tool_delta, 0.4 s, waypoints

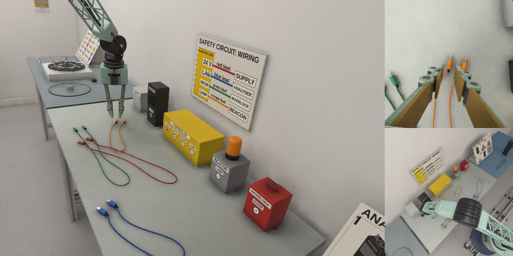R -325 564 1179, 0 100 3, 97 0 23, 26. Base. Camera 626, 5 46 89, 99 -11 0

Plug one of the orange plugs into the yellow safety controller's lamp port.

R501501538501500502500 B500500500
